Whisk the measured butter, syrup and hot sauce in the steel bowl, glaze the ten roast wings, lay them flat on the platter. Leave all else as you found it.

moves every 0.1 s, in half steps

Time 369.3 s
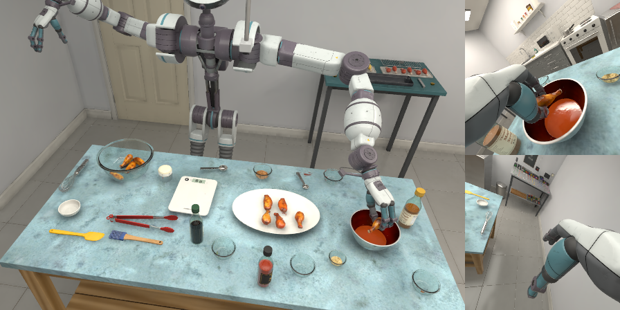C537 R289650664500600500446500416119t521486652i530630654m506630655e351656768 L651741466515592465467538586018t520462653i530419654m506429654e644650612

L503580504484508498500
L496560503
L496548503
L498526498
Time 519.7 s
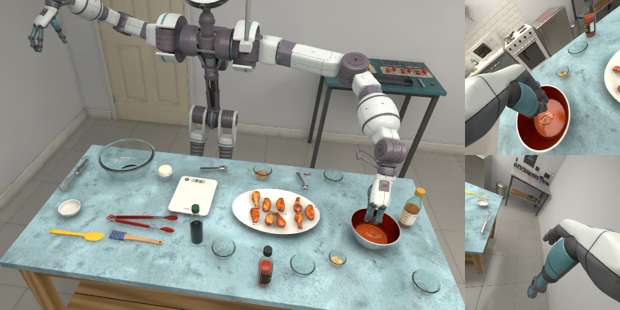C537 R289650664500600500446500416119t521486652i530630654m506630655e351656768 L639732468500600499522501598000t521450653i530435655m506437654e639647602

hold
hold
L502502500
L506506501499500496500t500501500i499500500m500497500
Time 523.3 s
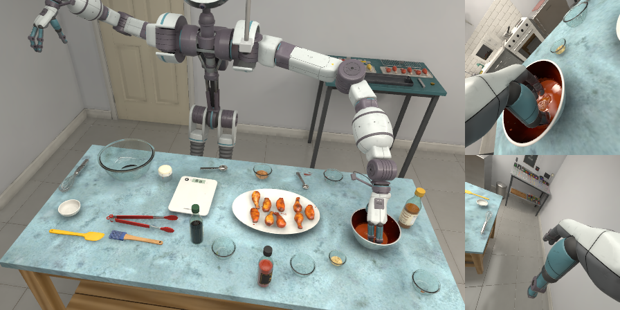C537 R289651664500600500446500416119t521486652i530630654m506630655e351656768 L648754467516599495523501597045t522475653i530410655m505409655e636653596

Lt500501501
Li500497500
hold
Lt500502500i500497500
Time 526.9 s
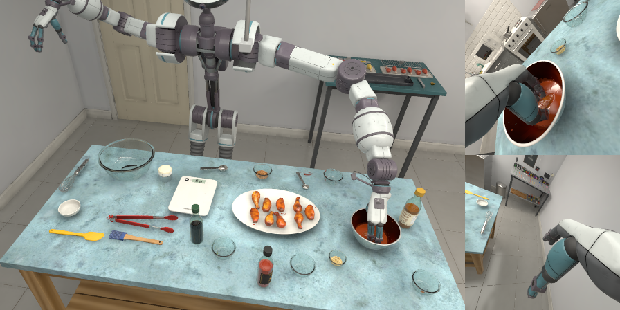C537 R289650664500600500446500416119t521486652i530630654m506630655e351656768 L648754467517598496523500597027t521467653i530419655m506420654e636653596

hold
hold
hold
hold
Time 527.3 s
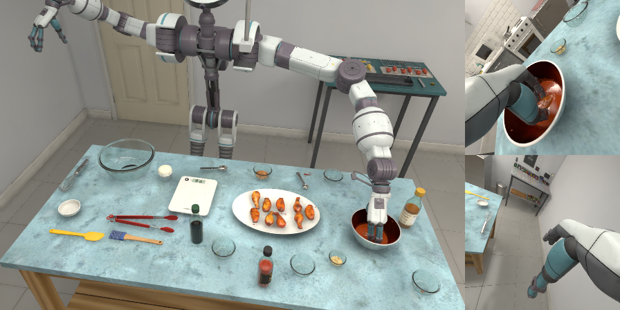C537 R290650664500600500446500416119t521486652i530630654m506630655e351656768 L648754467517599496523500597027t521467653i530419655m506420654e636653596

hold
L496502488501500506500
L491502481504500512500e484504474
L494502503504500512500
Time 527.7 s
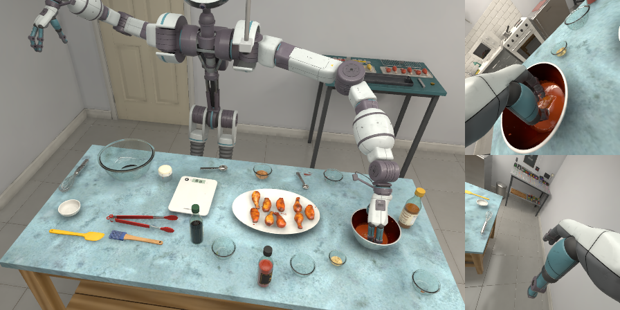C537 R290650664500600500446500416119t521486652i530630654m506630655e351656768 L647754465512599497524500597027t521467653i530419655m506420654e635653594

L504502526503500510500
L503500508
L494502475
L494502487
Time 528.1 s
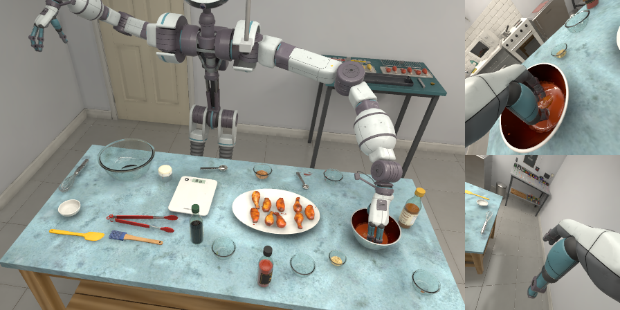C537 R290650665500600500446500416119t521486652i530630654m506630655e351656768 L646754465508600498524500597026t521466653i530419655m506421654e635654593

L505504523
L504502516
L498500484
L493496479
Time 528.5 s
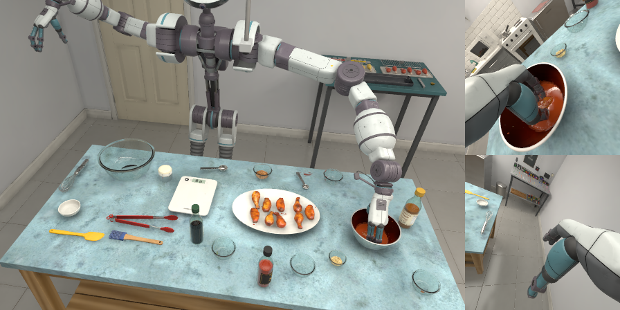C537 R290650665500600500446500416119t521486652i530630654m506630655e351656768 L646754466508600498524500597026t521466653i530419655m506420654e635654594

L502490500
L503478510
L501464508
L501456504
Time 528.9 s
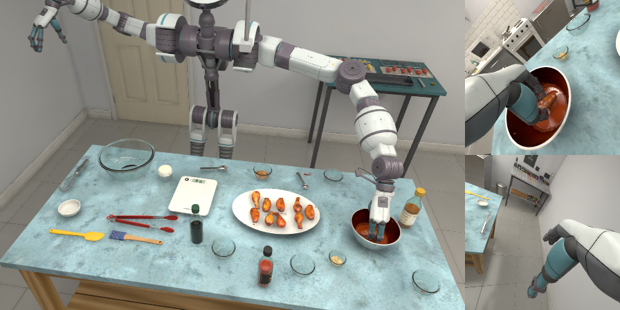C537 R290650664500600500446500416119t521486652i530630654m506630655e351656768 L647749467509600498523500597026t521466653i530419655m506420654e636653595

L500454502e508480511
L500446498
L500438498
L500440500
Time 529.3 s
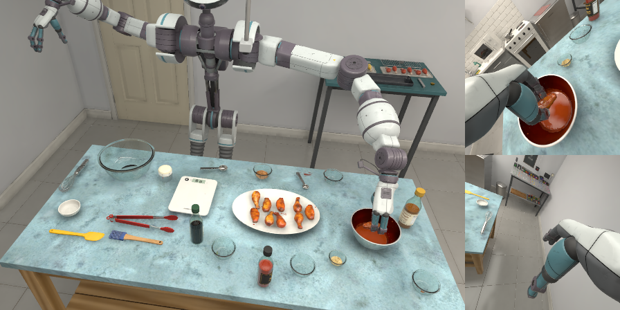C537 R289650664500600500446500416119t521486652i530630654m506630655e351656768 L647738467509600498523500597026t521466653i530419655m506420654e638649599

L500446500
L500468500
hold
hold
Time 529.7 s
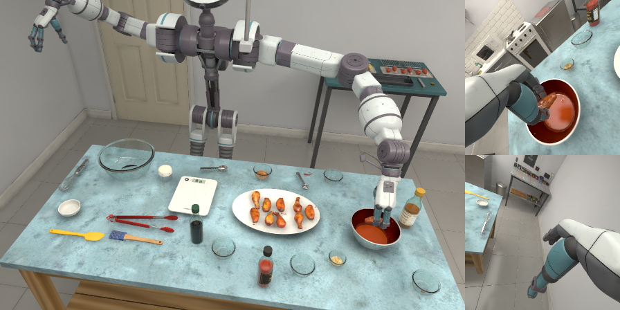C537 R289650664500600500446500416119t521486652i530630654m506630655e351656768 L647732467509600498523500597026t521466653i530419655m506420654e639647600

hold
hold
hold
hold
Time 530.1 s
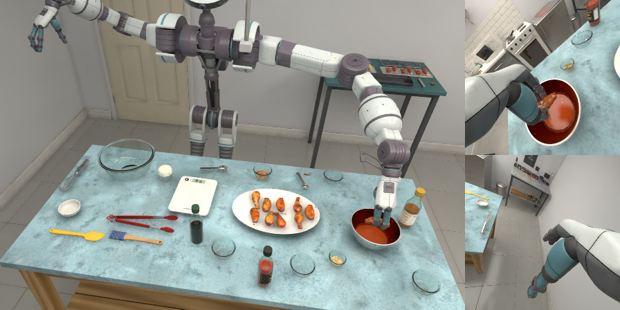C537 R290650664500600500446500416119t521486652i530630654m506630655e351656768 L647732467509600498523500597026t521466653i530419655m506420654e639648600

hold
L500500500
hold
L500488500
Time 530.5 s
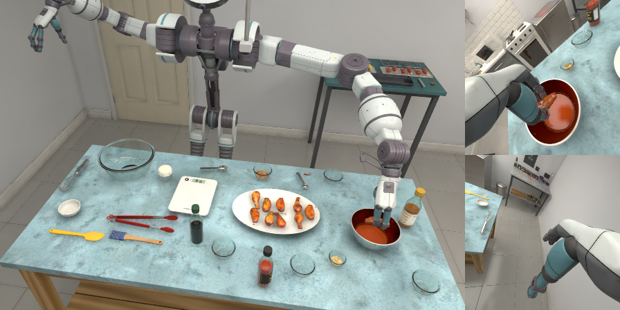C537 R290650664500600500446500416119t521486652i530630654m506630655e351656768 L647732467509600498523500597026t521466653i530419655m506420654e639648600

L498462500
L484446504498506502500
L455454512496514503500
L426480522496524503500
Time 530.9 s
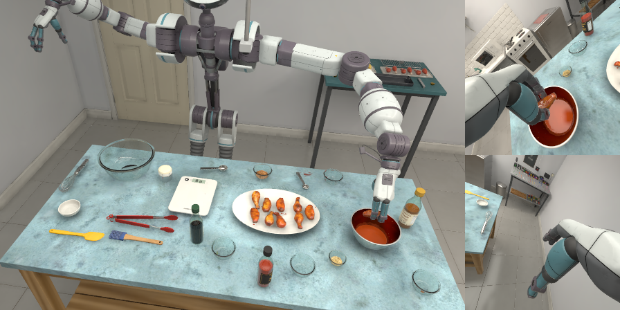C537 R290650664500600500446500416119t521486652i530630654m506630655e351656768 L641724468508600496529502596026t521466653i530419655m506420654e641646604

L405500527495532505500
L395512529495536507500
L393516531495538507500
L391514529495538507500
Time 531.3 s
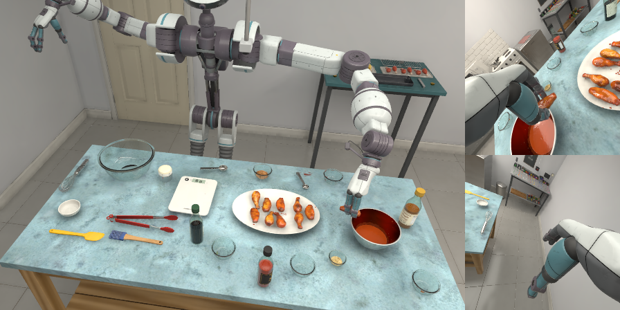C537 R290650664500600500446500416119t521486652i530630654m506630655e351656768 L620726474503599491552506585026t521466653i530419655m506420654e643647608

L391514531495538509500e500498500
L391514531495538509500
L391512529495538509500
L391520531497538508500
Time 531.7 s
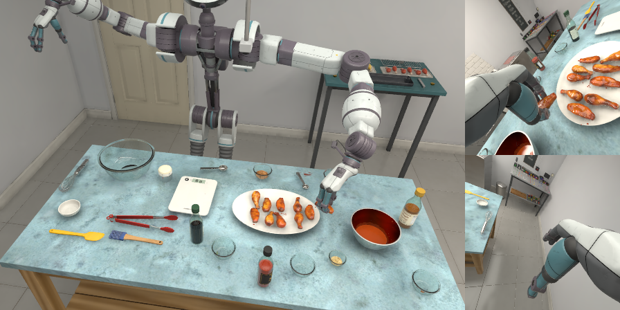C537 R289650664500600500446500416119t521486652i530630654m506630655e351656768 L598728480496599487572512569026t521466653i530419655m506420654e642647608

L391516527497538508500
L393514527497538510500
L393514529499536510500e485502466
L393514529499536510500
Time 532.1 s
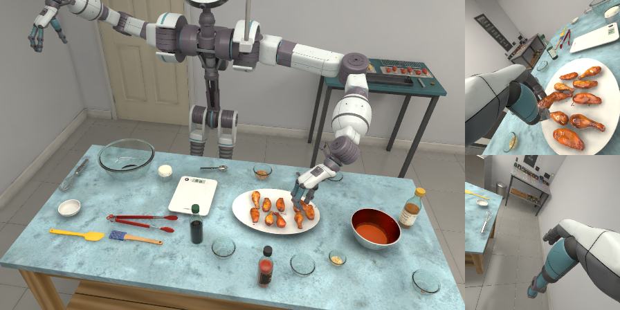C537 R290650664500600500446500416119t521486652i530630654m506630655e351656768 L576731485487598487586517548026t521466653i530419655m506421654e641648604

L391514527499538508500
L393514529499538508500
L393514529499538510500
L395514527499536510500e471512450
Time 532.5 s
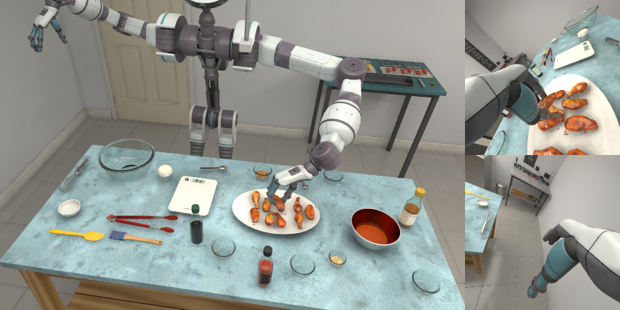C537 R289650664500600500446500416119t521486652i530630654m506630655e351656768 L554734491479597490594523524026t521466653i530419655m506420654e636650596

L393516527501536510500e466512444
L392514525501536510500e461516441
L392516525501538510500e457522439
L404524524501534508500e455524442
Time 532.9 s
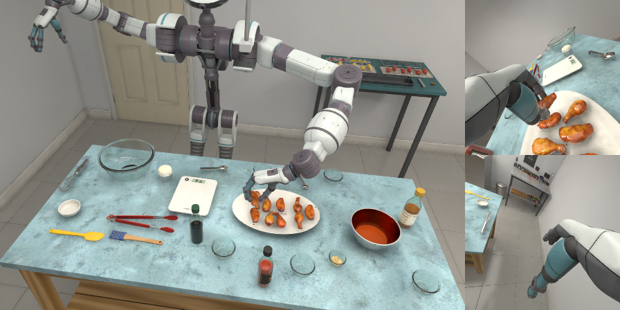C537 R289650664500600500446500416119t521486652i530630654m506630655e351656768 L532737497471596497596529499026t521466653i530419655m506420654e629653584

L424540521501526506500e459526449
L451550513501518504500
L475558508
L490546503500504502500
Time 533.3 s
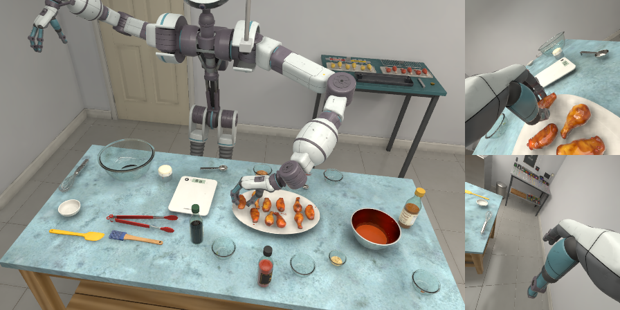C537 R289650664500600500446500416119t521486652i530630654m506630655e351656768 L523747499469595501595530489026t521466653i530419655m506421654e622659576

L498526502
hold
L500500500
hold
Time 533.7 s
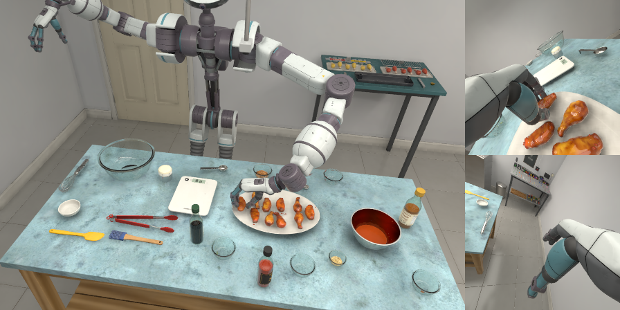C537 R289650664500600500446500416119t521486652i530630654m506630655e351656768 L523749499469595501594531488026t521466653i530419655m506421654e621661575

hold
L500506500
L500512500
L500516500e498514500
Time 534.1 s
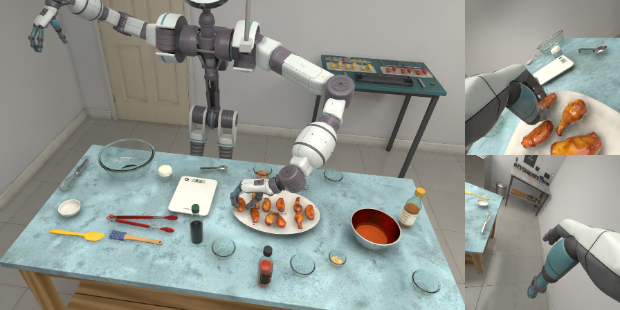C537 R290650664500600500446500416119t521486652i530630654m506630655e351656768 L523751499469595501594531488026t521466653i530419655m506421654e621661575

L500514500e498518502
L500510500e499514504
hold
hold
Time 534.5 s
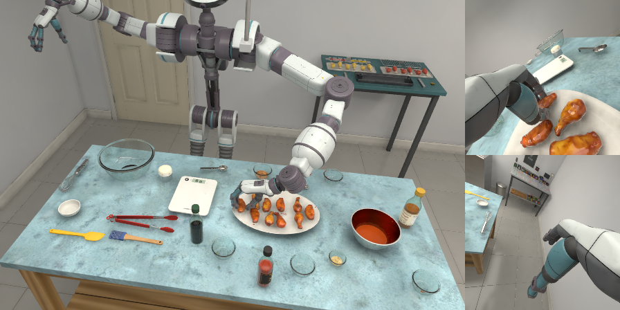C537 R289650664500600500446500416119t521486652i530630654m506630655e351656768 L523751499469595501594531488026t521466653i530419655m506421654e620664576

hold
L500508500
hold
hold
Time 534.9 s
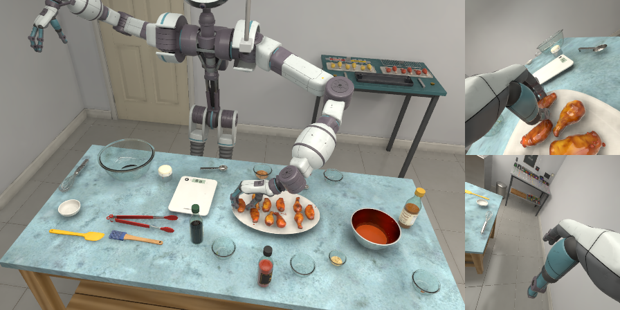C537 R289651664500600500446500416119t521486652i530630654m506630655e351656768 L523751499469595501594531488026t521466653i530419655m506421654e620664576

hold
hold
hold
hold
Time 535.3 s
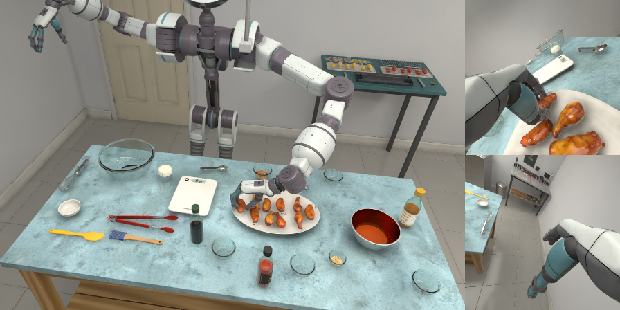C537 R289650664500600500446500416119t521486652i530630654m506630655e351656768 L523751499469595501594531488026t521466653i530419655m506421654e620664576

hold
hold
hold
hold
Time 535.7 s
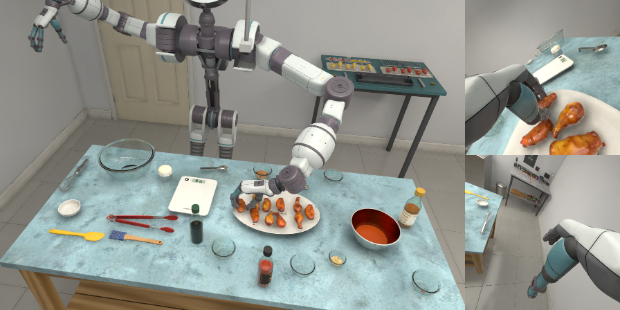C537 R289650664500600500446500416119t521486652i530630654m506630655e351656768 L523751499469595501594531488026t521466653i530419655m506421654e620664576

L498506500t500496499i500503499m500501500
L498502500t500501500i500499500m500500501
L498500500m500499500
L498494500i500499500
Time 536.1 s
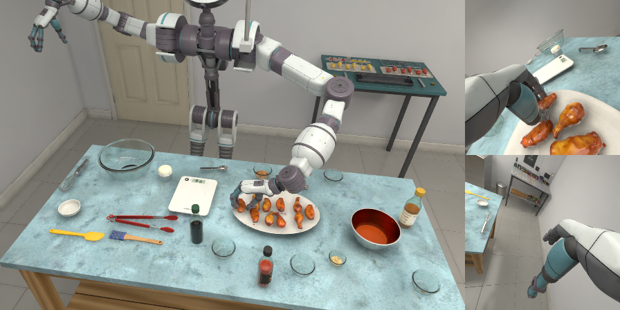C537 R290650664500600500446500416119t521486652i530630654m506630655e351656768 L523751499469595501594531488029t521468653i530418655m506420654e620664576

L502484502t500501500i500499500m500499499
L506472501t500501500i500498500m500498500
L510454499t500504500i500495500m500494500
L516438498500500498500
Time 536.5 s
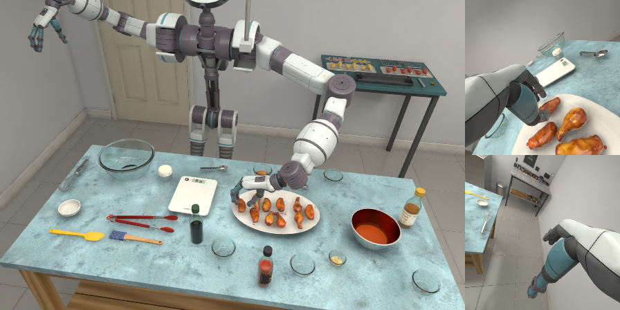C537 R290650664500600500446500416119t521486652i530630654m506630655e351656768 L524744499469595501594531488034t521470653i530414655m506416654e622662577

L529424494499500494500m500496500e520462515
L545418488501500490500e520454515
L562410481500500486500m500499500e518454516
L574402478501500482500e516454516
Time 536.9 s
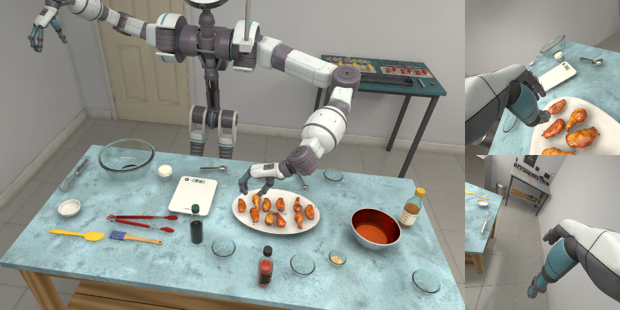C537 R289650664500600500446500416119t521486652i530630654m506630655e351656768 L534727496476597500596524488038t521471653i530413655m506413654e626653581

L577400475501502480500e512456514
L573408476501502480500e507462509
L560424480500500484500
L544446486500500486500
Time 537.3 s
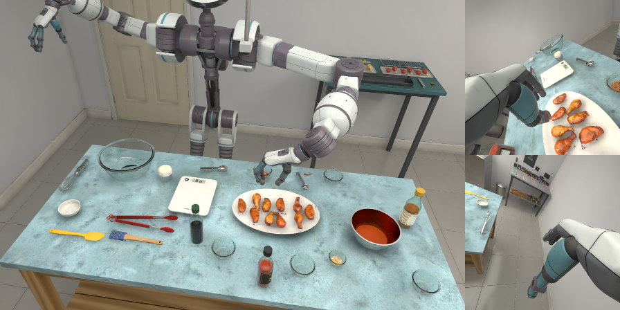C537 R289650664500600500446500416119t521486652i530630654m506630655e351656768 L548710493488599500599512488039t521472653i530413655m506413654e629646584

L525472492
hold
hold
hold
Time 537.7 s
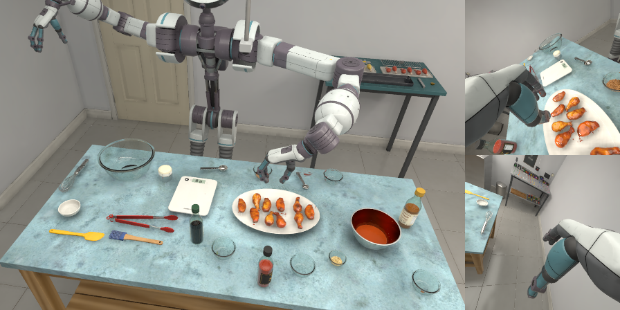C537 R290650664500600500446500416119t521486652i530630654m506630655e351656768 L551707492490600500599509488039t521472653i530413655m506413654e629645584

hold
hold
hold
hold
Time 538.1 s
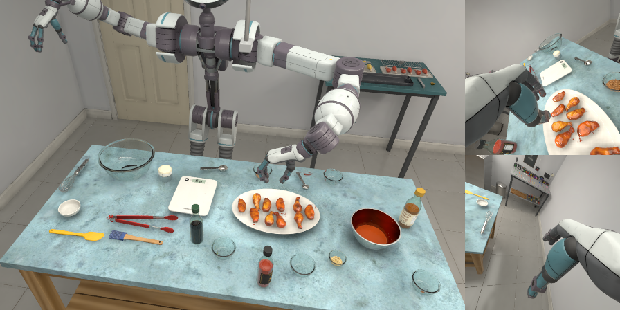C537 R289650664500600500446500416119t521486652i530630654m506630655e351656768 L551707492491600500599509488039t521472653i530413655m506413654e629645584

hold
hold
hold
hold
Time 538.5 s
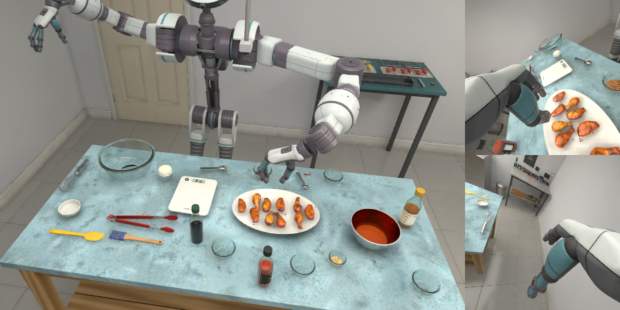C537 R289650664500600500446500416119t521486652i530630654m506630655e351656768 L551707492491600500599509488039t521472653i530413655m506413654e629645584

hold
hold
hold
hold
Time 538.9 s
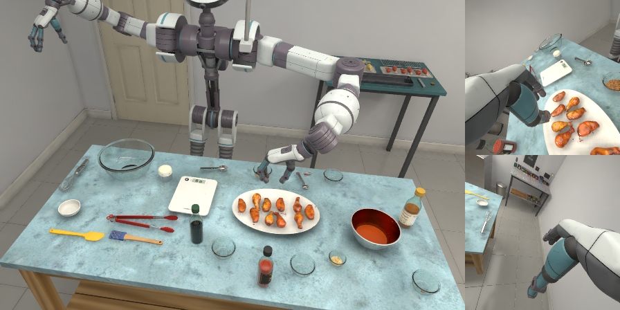C537 R289650664500600500446500416119t521486652i530630654m506630655e351656768 L551707492491600500599509488039t521472653i530413655m506413654e629645584

done
